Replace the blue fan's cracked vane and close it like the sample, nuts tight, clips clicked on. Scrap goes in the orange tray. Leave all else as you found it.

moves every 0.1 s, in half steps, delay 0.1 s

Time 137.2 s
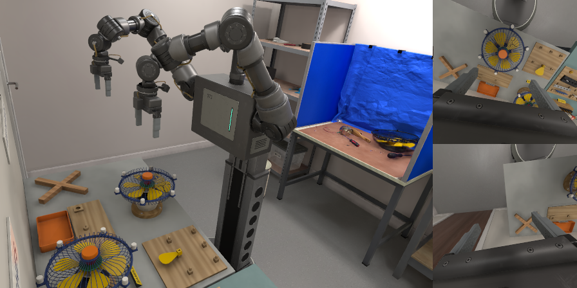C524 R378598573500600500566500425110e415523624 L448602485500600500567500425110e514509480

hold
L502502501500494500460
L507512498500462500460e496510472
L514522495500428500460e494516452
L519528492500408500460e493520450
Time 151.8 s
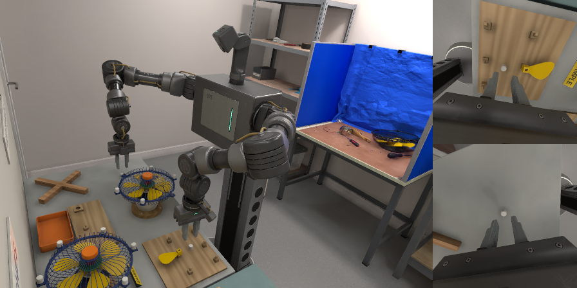C524 R407672543500600500588500548028e385574592 L493670440500600500412500452028e536570410

R563402458501528498500 L420408535500528500500
R576416447501528498500 L410424542500526500500e424442553
R589440440501526498500 L398448548500526500500e411458560
R597462436500526500500 L390470552500528500500e404476565
R602486432500528500500 L389490553500528500500e402494568
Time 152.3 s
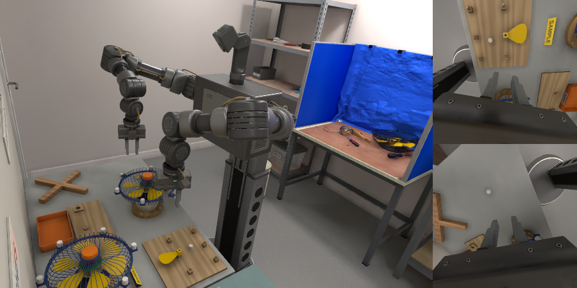C524 R429650529500600499597500523028e392558572 L468650451500600500403500477028e517557423

R597504436501526498500 L394506550500524500500e408508568
R576526450501520498500 L418528538500518500500e427522552
R551542466500514500500 L445542526500514500500
R525542484 L473544512
R509532495 L491534505500502503500
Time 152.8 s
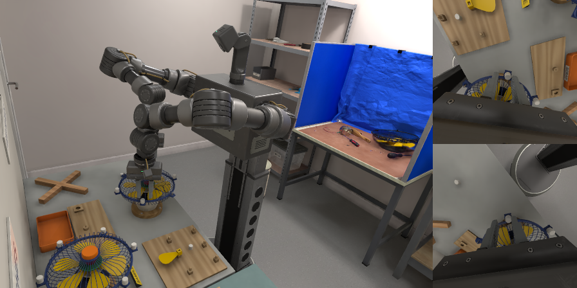C524 R445657518500600500600500508028e400562549 L450657460501600500400501492028e499562435

R500518500 L500520500
R500510500498500499472 L503510500499500502472
R500504500 L501504498500500500500
L500500500
hold
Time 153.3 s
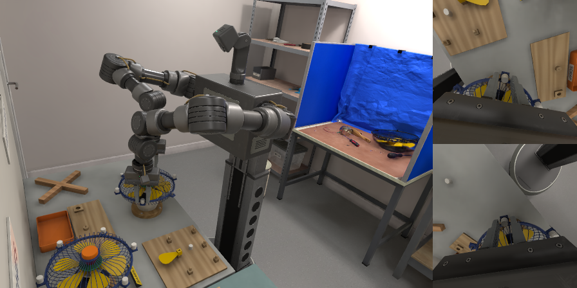C524 R445659518500600500600500508014e399565549 L450660460500600500400500492014e499564434

hold
hold
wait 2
R502490501 L500488500
R502480501 L500478500
R500468503 L500466500
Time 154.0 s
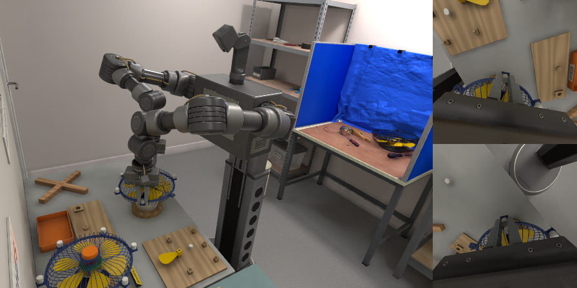C524 R445659518501600500600499508014e399564549 L450658460500600501400500492014e500563434

R498460503 L506464499
R481462511502494501500 L522462494500494500500
R460458520500488500500 L543458483500488500500
R426466537501480498500e469474592 L579466470500480500500
R403484554500476500500e459490615 L609482463500474500500e590480438
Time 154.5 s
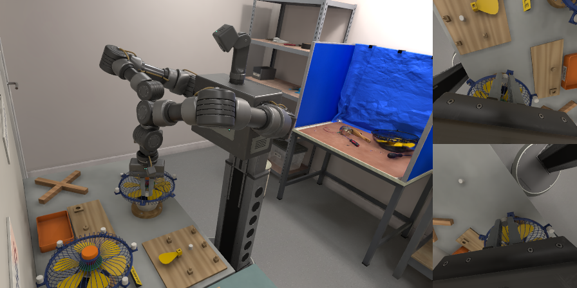C524 R435648523501600500598499518014e396556561 L461648456499600500402499482014e508556429

R391510563500472500500 L624504459501472498500
R394536560500470500500 L622526460501470498500
R413572547502470501500 L602562465501470498500
R434602533500470503500 L580594471500470497500
R457622520500470503500e482584514 L557616478500472497500e519582469
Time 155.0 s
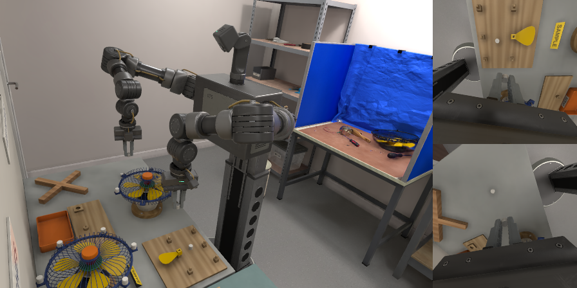C524 R414661535501600500592499540014e387568584 L486659448500600500409500460014e529564414

R472624514499472502500e488584499 L538620486500472500500e509586479
R487612507499476502500 L520610493500476500500e501584486
R496592505499482502500 L510592497500482500500e496572492
R502564501500490500500 L503564500499490502500e494550498
R501542498500496500500 L501540498499496502500e494530501
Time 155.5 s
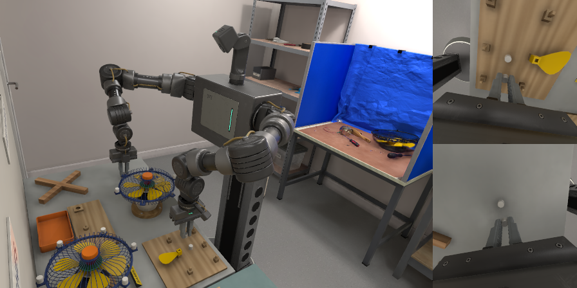C524 R410686537500600500583500556014e385585583 L491684446500600500417500444014e529583411

R501522498 L500520500
R503510500499500502514 L500510500500500500514
R502504501
R500502500500500500500
hold
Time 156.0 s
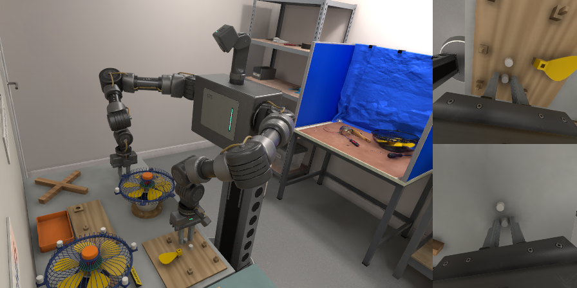C524 R410689537500600500583500556028e385587582 L491687446500600500418500443028e529585411

hold
hold
R502474501500496500500 L502476501500504500500
R501444498500488500500 L500448503500510500500
R502408494500468500500 L498414506500530500500
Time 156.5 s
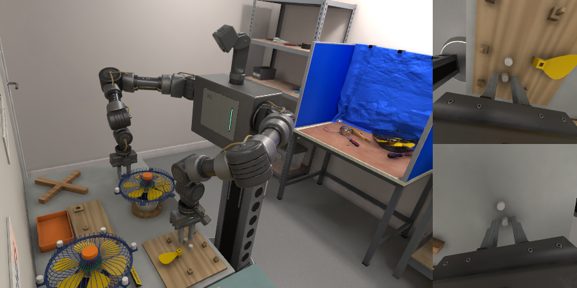C524 R410684537500600500581500559028e385584583 L491683446500600500416500446028e529581411

R503386490500448500500 L496394515500550500500
R505372474500436500500e514402495 L491380528500564500500e495404519
R509376459500434500500e521402479 L487384546500568500500e484400531
R515396428500432500500 L478402571500570500500
R518424401500432500500 L470428595501570498500
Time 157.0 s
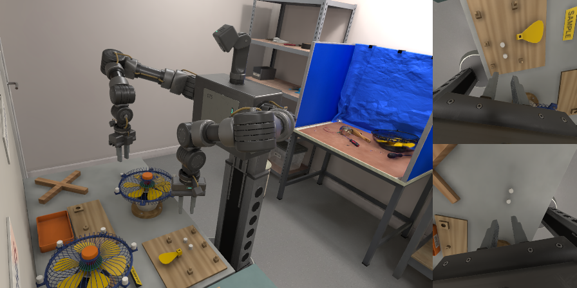C524 R413653525500600499534501594028e389562579 L487653458499600500400499502028e527559416

R523458379501432498500 L463458610501570498500
R525484368501434498500 L460482618501568498500
R526498364500432500500e555492376 L459496625500568500500e395486588
R527500367499432502500e564492380 L459502625500568500500e400490594
R528502368499434502500e571498385 L462504625500568500500e409498599
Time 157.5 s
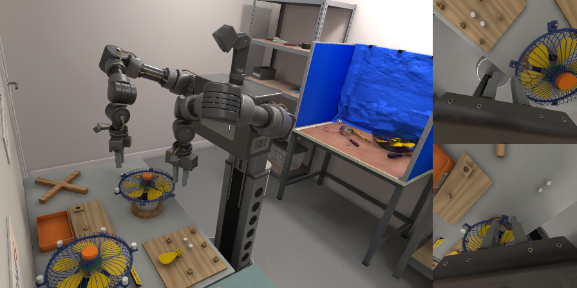C524 R419649492500600501475499597028e401557550 L477650488500600500420500559028e502552437

R526508374497436500500e573508392 L465508617500564500500e420506595
R521526397497448500500 L473526591502550501500e436520577
R512542426497462500500 L478542561502534501500
R505548461499480502500 L488544531502518501500
R499538484 L494534511
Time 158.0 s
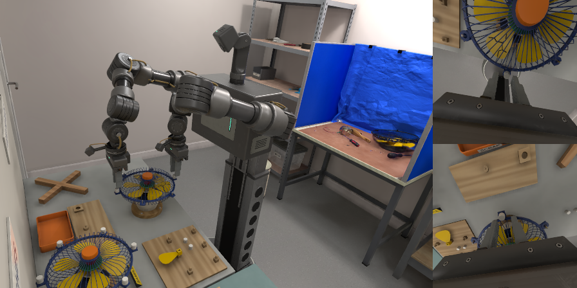C524 R424656473500600500444500583028e415562529 L472657506500600500443500582028e486558454

R498524499 L500520500500500500500
R500510503500500500472 L503510500500498500472
hold
L500500500500500500500
hold
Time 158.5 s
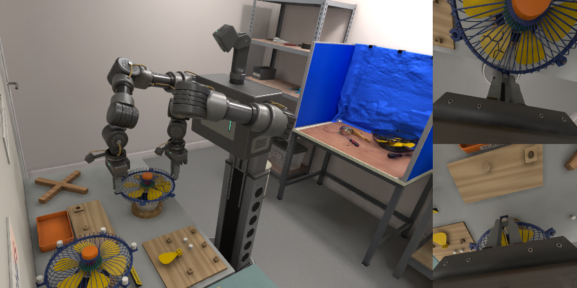C524 R424659473500600501443500582014e415564529 L472660506500600500443500582014e486560454

hold
hold
R500490500 L499490502
R500482500 L499480502
R500470500 L500472500
R500466503497502500500 L500472497
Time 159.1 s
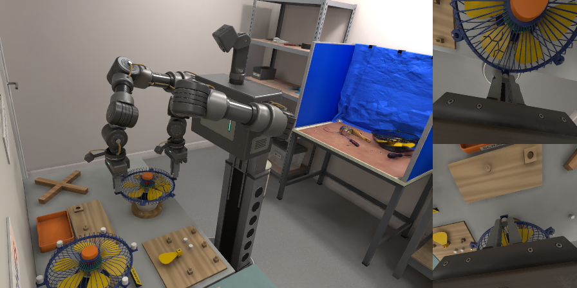C524 R424656472500600500443500582014e416562529 L472657506500600500444500583014e486558454

R497462518499512502500 L503464487500492500500
R492458537500522500500 L508458470500480500500
R488464571501540498500 L516464439500462500500
R486478603501554498500 L527476409500448500500
R485492622501562498500e433492600 L530488389500438500500e581490408
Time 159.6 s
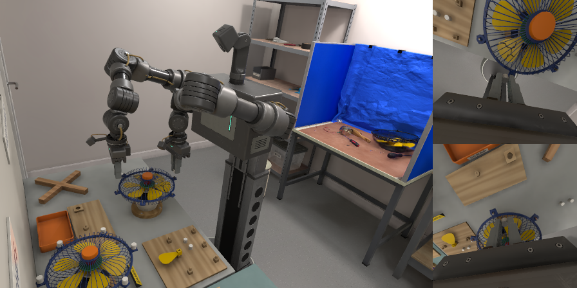C524 R421648486500600500466500594014e406557542 L475648494500600500426500567014e496552443

R483498628501564498500 L531494380500434500500
R484500629503564500500 L533498379500434500500
R483502631503566500500 L535504378498432499500
R483520623501566498500 L532520386498434499500
R485544612500566500500e464530593 L529542396498434499500e571536441
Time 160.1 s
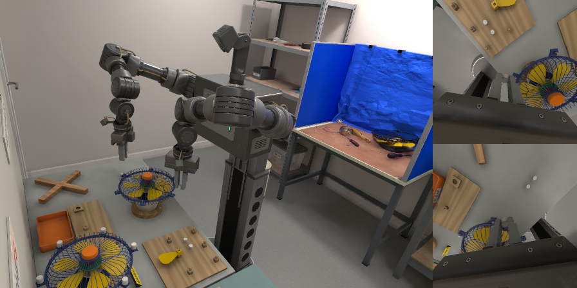C524 R417649518500600499523501597014e392558570 L483649464500600500401500514014e519555422

R489580583503566500500 L520574425500434500500e540556458
R495608546503566500500 L511602456500434500500
R497622518501564498500 L503616480500436500500
R496620505500560500500 L499616492500440500500
R499604502499550502500 L499600502499452502500
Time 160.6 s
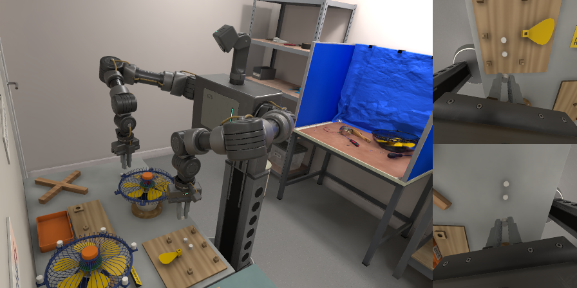C524 R415677529501600501575499567014e387578575 L486676453500600500411501454014e523574414

R502586501499536502500 L502580504499464502500
R503558502499520502500e500542490 L502554504499480502500
R502538501e499520494 L502534501500492500500
R501518498e502508494 L498518499
R500510500500500500514e501510498 L500510500500500500514
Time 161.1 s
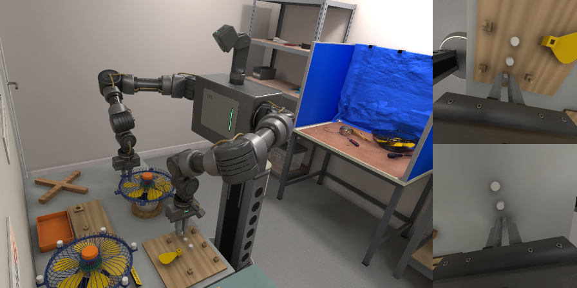C524 R415689530500600500583500556014e387588573 L486687453500600500418500443014e521586414

R500504500
hold
L500500500
hold
hold
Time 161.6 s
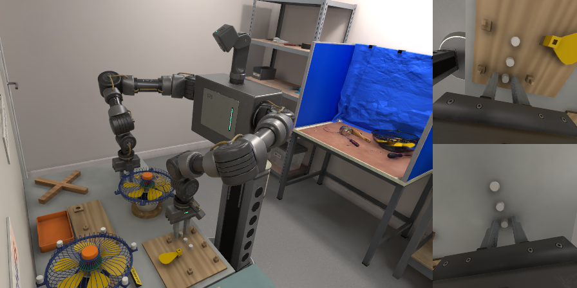C524 R415689530500600500583500556028e387589573 L486687453500600500418500443028e521586415

hold
R500474500 L500476500
R500444500 L500454500500506500500
R500410500 L500436500500532500500e503440502
R502386501 L502432501500560500500
R500370500e507400523 L502430501500578500500
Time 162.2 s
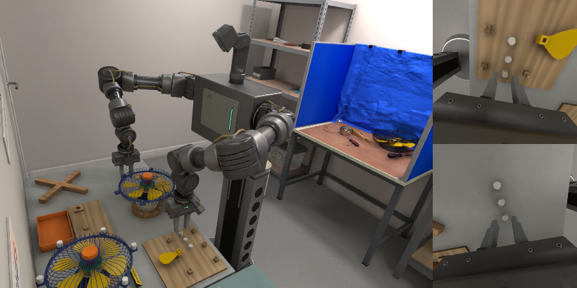C524 R415676529500600500583500556028e387577576 L486678453500600500410500455028e522576415

R502366497501500498532e517396518 L503432500500588500508
R513370483e529384502 L500432497500592500500
R528382464e537394478 L500432497500592500500
R552416436e542424439 L500434493500592500500
R571454411e544458403 L502438491500590497500
